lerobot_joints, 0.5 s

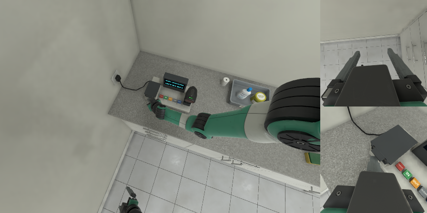R joints 12 11 53 -43 -30 61, 407 -374 75, 53 -47 -71, -67 -74 0, 0. L joints 0 -8 86 0 -50 0, 330 200 74, 48 0 -88, 0 -100 0, 80. Torso joints 587. Base. Camera 218 -53 888, 12 -34 -93, -95 -32 0
{"right_j1.pos": 12.3, "right_j2.pos": 10.9, "right_j3.pos": 53.0, "right_j4.pos": -43.4, "right_j5.pos": -30.3, "right_j6.pos": 61.2, "right_grip.pos": 0, "left_j1.pos": 0.0, "left_j2.pos": -8.2, "left_j3.pos": 86.4, "left_j4.pos": 0.0, "left_j5.pos": -49.6, "left_j6.pos": -0.1, "left_grip.pos": 100, "t1.pos": 587.0, "forward.pos": 0.0, "left.pos": 0.0, "turn_left.pos": 0.0}

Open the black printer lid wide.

{"right_j1.pos": 16.8, "right_j2.pos": 5.2, "right_j3.pos": 77.7, "right_j4.pos": -26.5, "right_j5.pos": -43.0, "right_j6.pos": 38.2, "right_grip.pos": 0, "left_j1.pos": -0.1, "left_j2.pos": -8.2, "left_j3.pos": 86.4, "left_j4.pos": 0.0, "left_j5.pos": -49.5, "left_j6.pos": 0.1, "left_grip.pos": 100, "t1.pos": 587.1, "forward.pos": -0.1, "left.pos": -0.2, "turn_left.pos": 0.0}
